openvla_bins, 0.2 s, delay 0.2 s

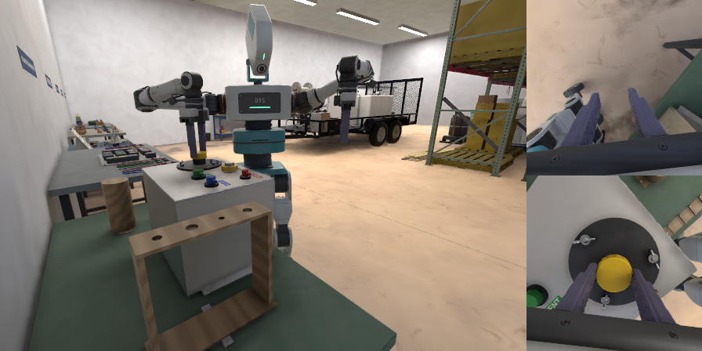R -250 -88 942, 2 96 28, 29 -27 92, 57. L 310 -143 939, 2 96 28, -22 28 -94, 47. Base. Camera 522, -2 -96 -28

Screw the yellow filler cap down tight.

128 128 128 128 123 127 138 128 128 128 128 128 128 93 128 128 128
